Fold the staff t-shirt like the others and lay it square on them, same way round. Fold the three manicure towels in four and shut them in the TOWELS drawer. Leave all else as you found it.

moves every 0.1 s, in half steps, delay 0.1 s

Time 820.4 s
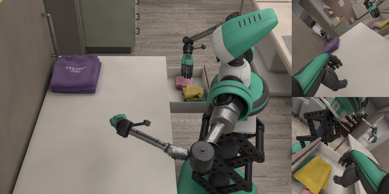C542 R571828667496596472495472404042t515518624i521575625m504575625r488576622l472578609e634743685 L474793516495598521524521405047t515484624i521423625m504422625r487422622l472420609e553752444

R462494450477496508500e484546500
R465490451475498508500e496564493
R471488458475502508500e507570488
R477484467473506509500e516574481
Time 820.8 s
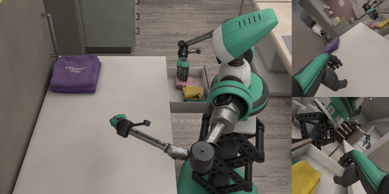C542 R562826656493590457501457410042t515518624i521575625m504575625r488576622l472578609e631753685 L474793516495598520524521405047t515484624i521423625m504422625r487422622l472420609e553752444

R484486477471510509500e521572476
R492484492473514509500e528566472
R505486505475518506500e537562466
R519488518477520506500e546558461
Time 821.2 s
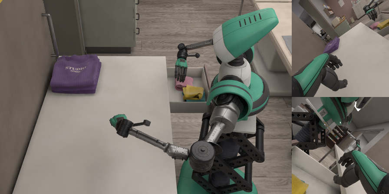C542 R558822650484579441499440420042t515518624i521575625m504575625r488576622l472578609e636768680 L474793516495598521524521405047t515484624i521423625m504422625r487422622l472420609e553752444

R533488533479524505500e553550456
R548494543480528503500e559544450
R560494551484530500500e563530449
R576498555487532497500e565522446
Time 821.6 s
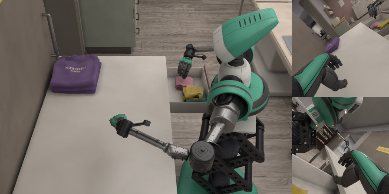C542 R564819656470568433489428432042t515518624i521575625m504575625r488576622l472578609e647779671 L474793516495598521524521405047t515484624i521423625m504422625r487422622l472420609e553752444

R587498558491532496500e564514444
R597496556493532496500e562506445
R602494552496532493500e561498447
R605492547498530490500e555490451
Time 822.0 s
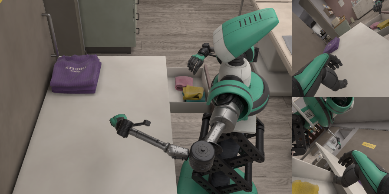C542 R581819668456564437472423442042t515518624i521575625m504575625r488576622l472578609e661782659 L474793516495598521524521405047t515484624i521423625m504422625r487422622l472420609e553752444

R603488540499526490500e548486455
R597484533502524491500
R589484527502520491500
R577484519502518491500
